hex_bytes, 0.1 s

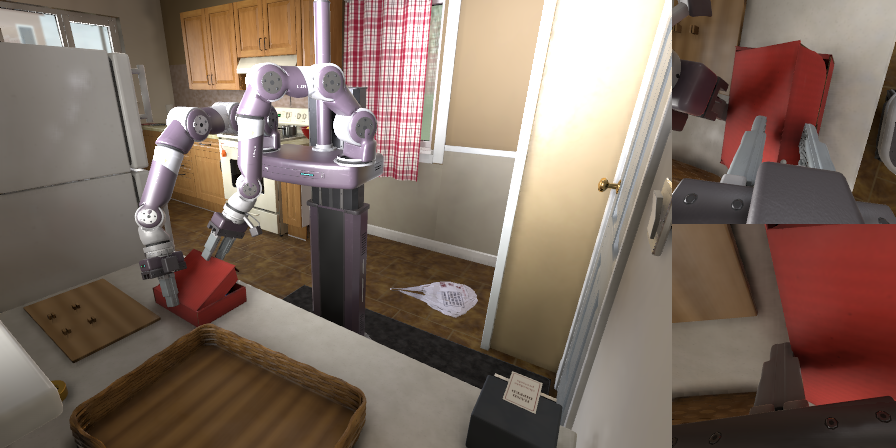R -418 516 789, 23 92 -31, 57 13 81, 0. L -344 443 913, -48 86 -16, 52 43 74, 37. Base. Camera 566, 0 36 93, 100 -1 0

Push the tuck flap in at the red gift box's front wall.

800800800800800800FFF7F381982A8008008009D0800800800
